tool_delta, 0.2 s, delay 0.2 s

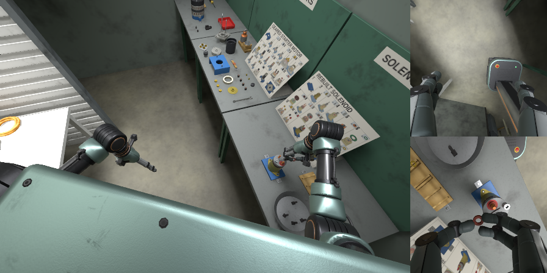R 398 709 296, -1 100 1, -96 -1 26, 8, tips 0 -15 130, 12 13 132, -12 7 130. L -288 681 255, 0 100 0, 97 0 -25, 126, tips 0 75 145, 12 -74 147, -12 -74 147. Base. Camera 1660, 0 86 50, 100 0 0

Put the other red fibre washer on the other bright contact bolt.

R484550498500501471492t500502499i500496498m500500500 L500500500 B500500500
